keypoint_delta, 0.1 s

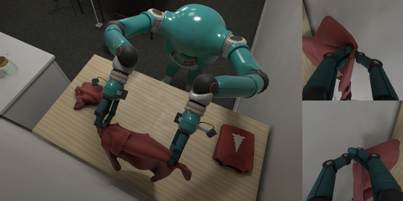R -160 540 184, -38 45 -81, 19 89 40, 0, tips 0 -1 142, 12 -4 142, -12 8 147. L 70 537 75, -40 44 -81, -19 -90 -40, 0, tips 0 6 146, 12 -6 147, -12 -6 148. Base. Camera 950, 1 90 44, 100 -1 0

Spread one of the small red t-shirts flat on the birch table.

R500500490500500500500500500t500518488i500491495m500478488 L502501489500500501499500501t500486494i500511495m500511495 B492495500
